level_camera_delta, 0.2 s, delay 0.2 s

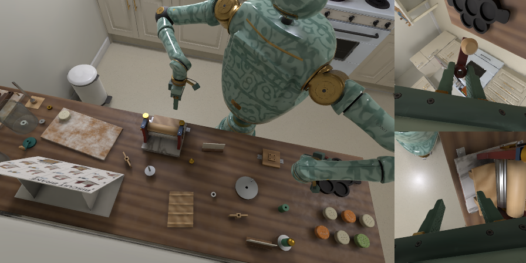R -32 863 637, -6 98 -21, -19 -21 -96, 59. L 575 778 323, 76 52 40, -65 56 51, 21. Base. Camera 1014, 7 87 48, 100 -8 0

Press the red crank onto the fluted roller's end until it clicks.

R500500500 L500500500500500500479 B520479482
